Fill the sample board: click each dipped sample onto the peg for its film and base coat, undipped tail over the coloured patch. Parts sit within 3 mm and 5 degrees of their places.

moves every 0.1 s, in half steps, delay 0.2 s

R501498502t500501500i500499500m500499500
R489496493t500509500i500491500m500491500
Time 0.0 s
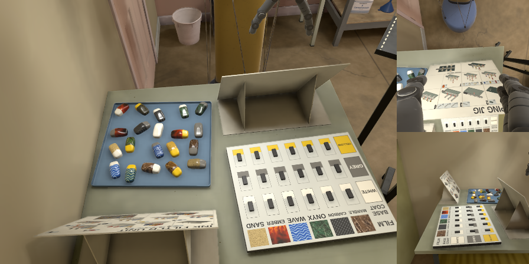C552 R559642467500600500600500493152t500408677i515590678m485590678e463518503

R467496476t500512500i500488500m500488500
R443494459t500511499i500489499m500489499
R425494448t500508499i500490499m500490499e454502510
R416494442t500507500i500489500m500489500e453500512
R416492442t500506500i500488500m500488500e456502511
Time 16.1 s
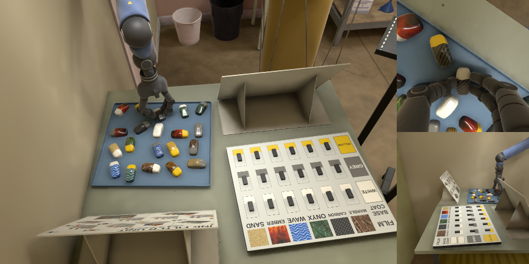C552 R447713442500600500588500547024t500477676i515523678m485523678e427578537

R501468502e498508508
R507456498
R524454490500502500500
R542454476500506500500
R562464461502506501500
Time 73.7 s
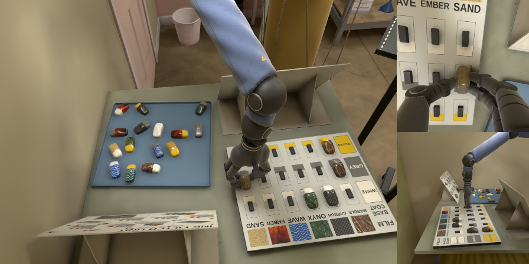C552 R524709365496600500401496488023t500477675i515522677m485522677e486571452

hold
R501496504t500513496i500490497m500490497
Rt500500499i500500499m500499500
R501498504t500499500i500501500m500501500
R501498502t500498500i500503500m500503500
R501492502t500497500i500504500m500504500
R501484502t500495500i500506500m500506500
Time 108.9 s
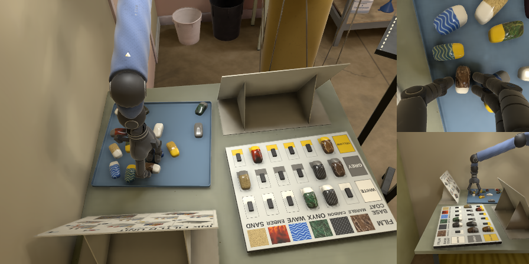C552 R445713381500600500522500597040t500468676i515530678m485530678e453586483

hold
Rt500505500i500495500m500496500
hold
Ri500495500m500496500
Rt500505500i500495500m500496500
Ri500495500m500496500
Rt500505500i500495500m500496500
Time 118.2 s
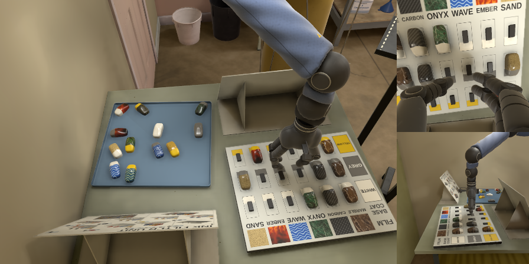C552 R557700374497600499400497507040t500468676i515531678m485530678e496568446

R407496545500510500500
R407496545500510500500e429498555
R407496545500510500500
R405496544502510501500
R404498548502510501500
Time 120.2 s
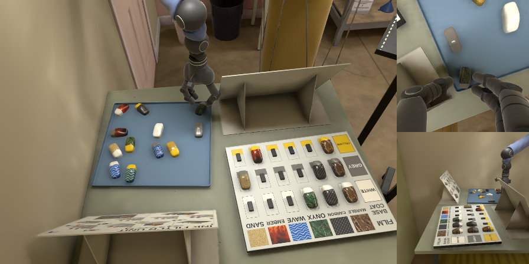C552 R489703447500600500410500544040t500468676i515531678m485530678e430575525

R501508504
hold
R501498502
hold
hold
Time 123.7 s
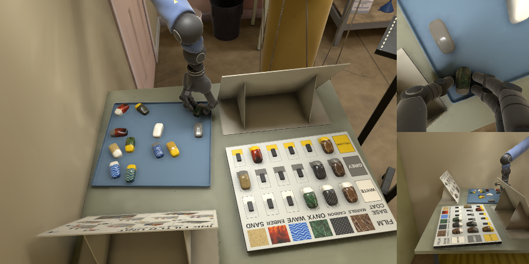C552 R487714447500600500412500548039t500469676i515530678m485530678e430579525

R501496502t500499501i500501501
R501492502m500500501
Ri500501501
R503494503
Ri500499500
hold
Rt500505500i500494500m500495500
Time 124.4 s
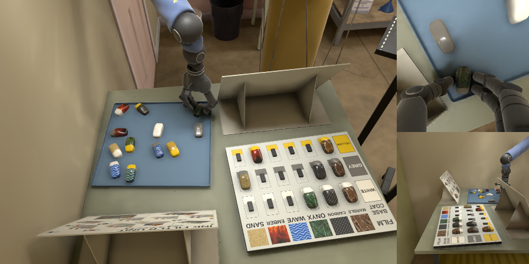C552 R487713447500600500412500548041t500468677i515531679m485531679e430579525

Rt500506500i500494500m500494500
Rt500506500i500494500m500494500
Rt500506500i500494500m500494500
Rt500506500i500494500m500494500
Rt500501499i500498499m500494499
Rt500510496i500492497m500492497
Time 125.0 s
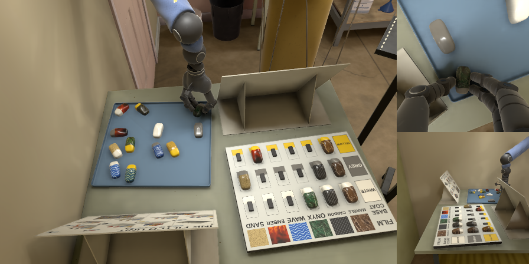C552 R487713447500600500412500548028t500474677i515524679m485524679e430579525

Rt500520492i500484494m500485494
R502496501t500529487i500479492m500480492
R502488501m500480492
R501480502i500479492
R501466502m500479492
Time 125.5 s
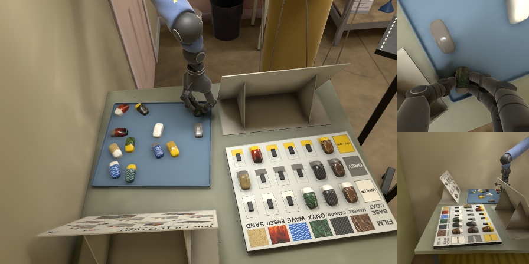C552 R487713447500600500412500548023t500476676i515522678m485522678e430579525

R502456499
R499454479500496500500
R496456453501490502500
R501466428501486502500e523482438
R510478410501486502500e530478419
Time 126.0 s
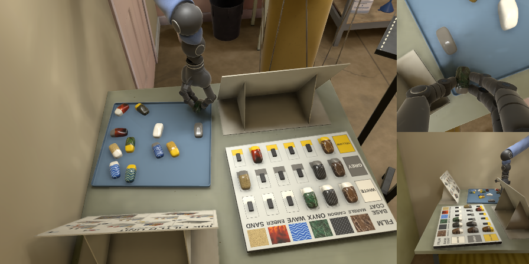C552 R486703444500600500411500546023t500477676i515522678m485522678e431577524

R524486399501486502500e541482403
R538492398499486502500e548488399
R550498402499486502500e552492400
R559496406499486502500
R569496413498486501500
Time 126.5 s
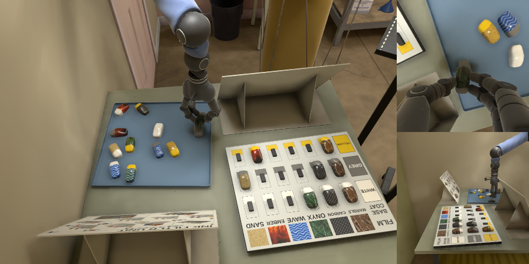C552 R490700420499600501406498535023t500477676i515522678m485522678e439572504

R578496420498486501500
R583496425498486501500
R589496431499486502500e573496414
R595498441500486500500
R600496446500486500500
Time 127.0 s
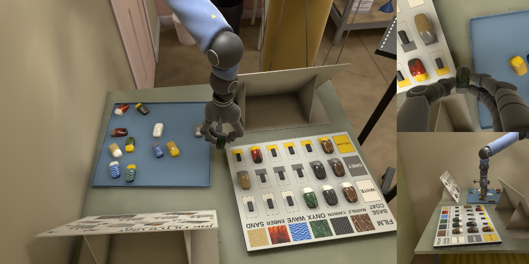C552 R509700396498600501403497522023t500477676i515522678m485522678e456571479

R604496454498486501500
R607496459498486501500
R607496465498486501500
R608496468500486500500e580502441
R608500469500486500500e584502444
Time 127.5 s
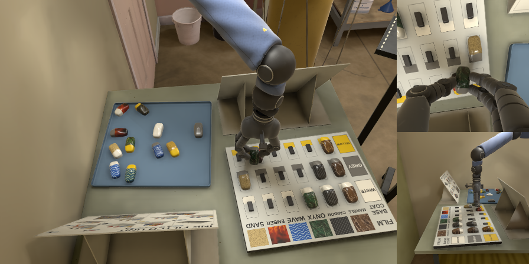C552 R539700380496600501400496508023t500477676i515522678m485522678e481571455

R607502471499484502500
R592504475499486502500
R572500478498486499500
R542506489498488499500
R522504496498492499500
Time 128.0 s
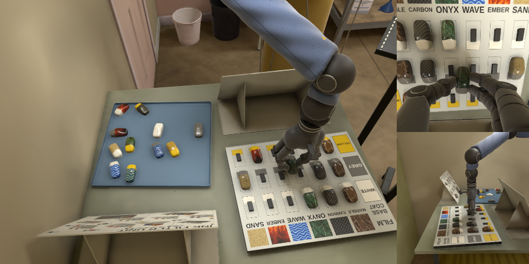C552 R564700372495600501400495495023t500477676i515522678m485522678e499571444

R511502499
R504500501
hold
R501498502
hold
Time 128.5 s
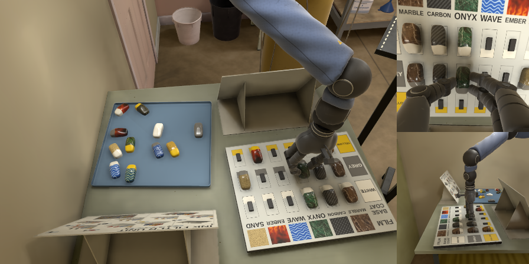C552 R570702370495600500401495489023t500477676i515522678m485522678e505573441

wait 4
R499496502
hold
hold
hold
R503510505
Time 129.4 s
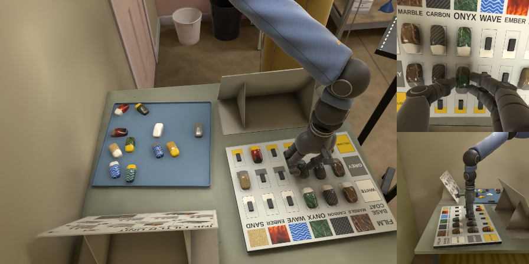C552 R570702370496600500401496489023t500477676i515522678m485522678e504573442

R503522505
R503526503
R501520502
R501516502
R503514503
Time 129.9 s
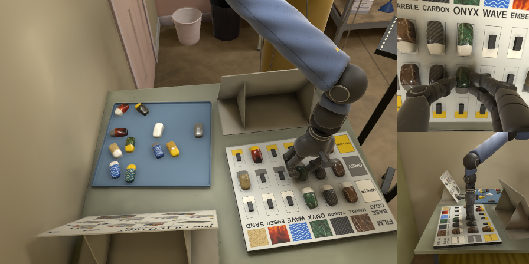C552 R570707370495600500401496489023t500477676i515522678m485522678e505575441

R503518503t500525489m500478491
R501526502
R501530502
R501530502
R501518502
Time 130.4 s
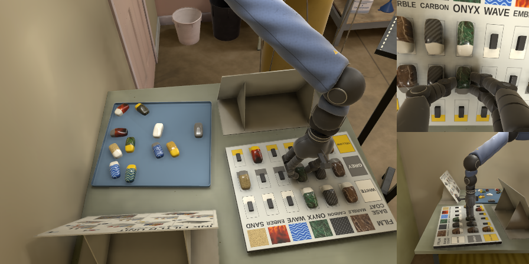C552 R570709370496600499401496489023t500478675i515523678m485523678e505577441

R501508502
R501500502
R501494502
hold
Rt500525489m500478492
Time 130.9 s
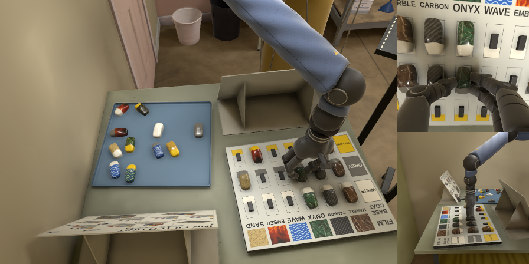C552 R570709370496600500401496489023t500478675i515523678m485523678e505577441

R502494501
hold
Rt500519492i500483494m500483494
R502496501t500507498i500494499m500494499
R502498501t500499500i500501500m500501500
Rt500498500i500502500m500502500
Rt500497500i500503500m500503500
R501494502t500496500i500504500m500504500
R501484502t500493501i500506500m500505500
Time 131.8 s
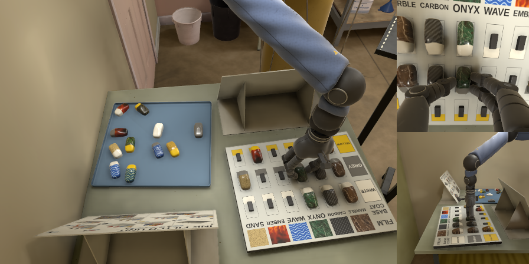C552 R570709370496600500401496489027t500475676i515525678m485525678e505577441

R501468502
R499456502499502502500i500502500
R481462503500518500500
R455476506500536500500
R428486507500548500500e452504524
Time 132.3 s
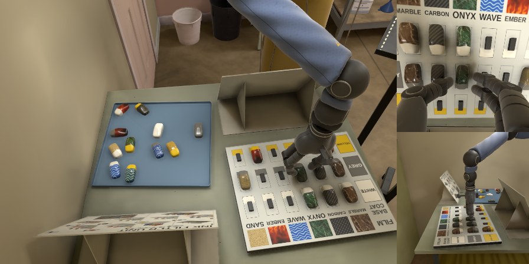C552 R569702370495600499401495491039t500468676i515531678m485530678e504574442

R411490507500552500500e446506529
R398492507500554500500e439510535
R396494509500552500500e442514536
R394496510500552500500e439516539
R394498508500554500500e444518539
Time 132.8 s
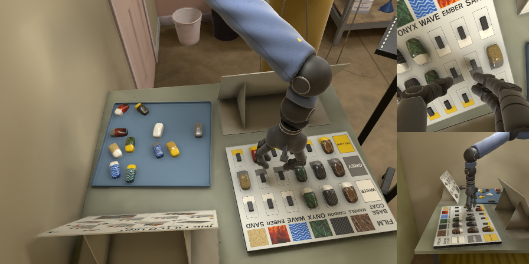C552 R546700372496600501407496537040t500468677i515530678m485530678e490573450

R392498510500554500500e448516540
R392496508500552500500e450514538
R392496510500552500500e455510537
R394496510499552502500e462490531
R392496508498554501500e464490532
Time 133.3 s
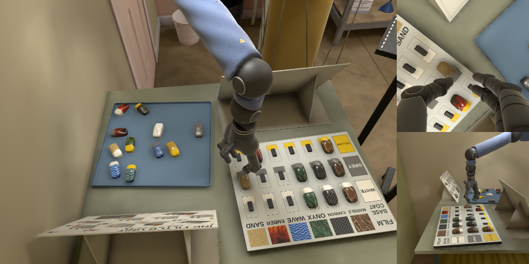C552 R513700374499600503440497580040t500468677i515530678m485530678e470577464

R394496508498554501500
R394498510500552500500
R394498510500552500500
R392496508498552501500
R392496508498552501500
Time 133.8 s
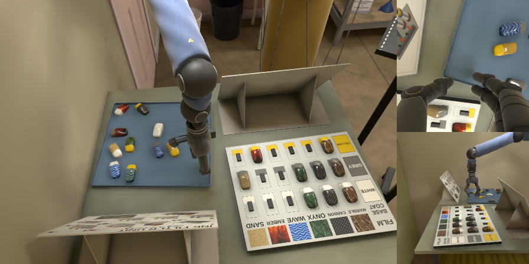C552 R486700376500600503482497598040t500468677i515530678m485530678e462576472

R394496510499552502500e486512515
R394494508499552502500e493510511
R394494508499552502500e495516505
R392494510499554504500e498516501
R394498510499554504500
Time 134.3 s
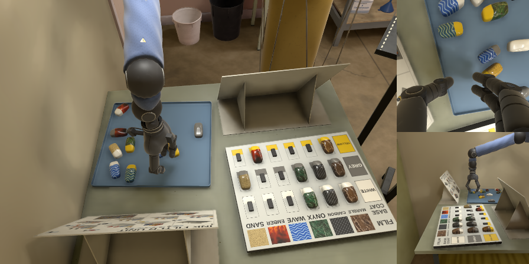C552 R453699378501600502536498593040t500468677i515530678m485530678e454579481

R394496508498552501500
R394498508498552501500
R397504511499552504500
R412510509499552504500
R432514506499550504500
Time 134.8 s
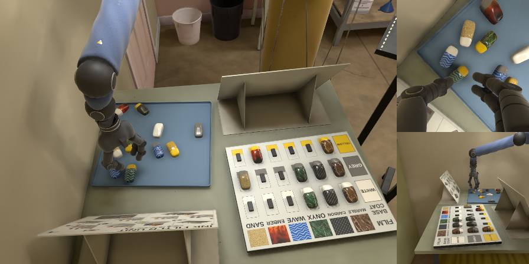C552 R426700379502600501574498567040t500468677i515530678m485530678e454583481

R459516505499542502500
R482516505499530502500
R497510503499514504500
R503506505499504502500
hold
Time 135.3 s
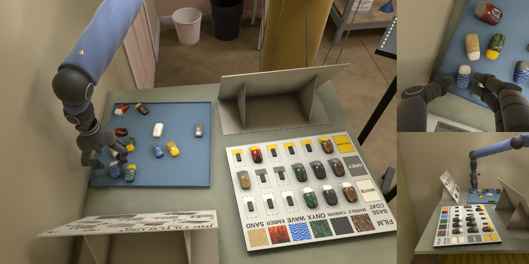C552 R412705380501600500594499535040t500468677i515530678m485530678e459589476

hold
hold
R505510505499508502500
R504524507499514502500
R504530507500510500500
